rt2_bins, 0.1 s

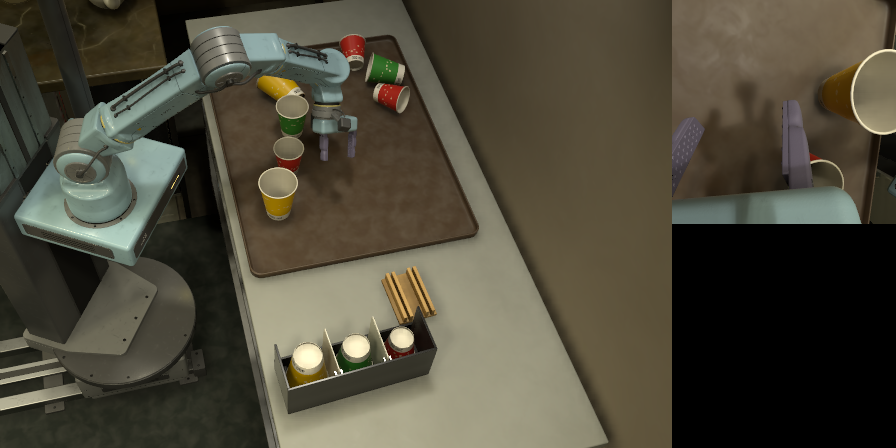R 544 220 968, 20 -60 -78, -63 -68 36, 70. Base. Camera 831 -904 2335, -12 56 -82, 96 29 5

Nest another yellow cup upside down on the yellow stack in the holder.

0 115 149 126 136 140 131 6 128 128 128
